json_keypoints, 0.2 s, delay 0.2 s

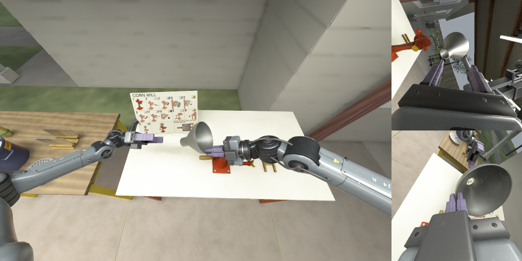R 439 6 345, -1 86 -51, 61 41 68, 6. L 450 241 336, 9 -97 23, -37 18 91, 61. Base. Camera 227 15 831, 52 12 -85, 22 -98 0
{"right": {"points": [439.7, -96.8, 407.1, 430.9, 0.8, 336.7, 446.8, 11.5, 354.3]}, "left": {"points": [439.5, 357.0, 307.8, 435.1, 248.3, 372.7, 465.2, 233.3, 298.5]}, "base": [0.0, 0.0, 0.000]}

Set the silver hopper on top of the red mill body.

{"right": {"points": [460.1, -121.2, 448.5, 451.7, -45.1, 355.6, 462.5, -32.5, 367.1]}, "left": {"points": [439.8, 356.9, 307.9, 435.4, 248.2, 372.9, 465.5, 233.2, 298.7]}, "base": [0.0, 0.1, 0.000]}
